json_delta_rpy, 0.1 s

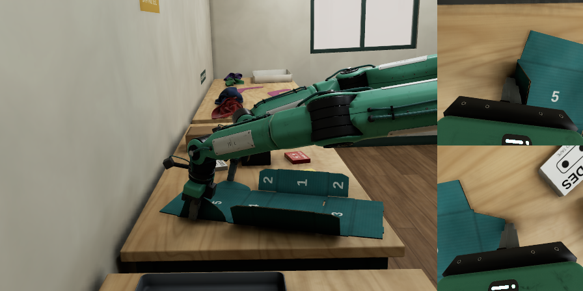R 847 -187 814, 27 -1 -96, -1 -100 1, 0. L 855 134 817, 28 -11 -95, -3 -99 11, 0. Base. Camera 403 1151 1316, 33 -91 -26, -94 -32 -5

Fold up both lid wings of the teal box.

{"right": {"position": {"x": 0.3, "y": 0.8, "z": 1.5}, "rotation": {"roll": 1.1, "pitch": 0.1, "yaw": 0.1}}}
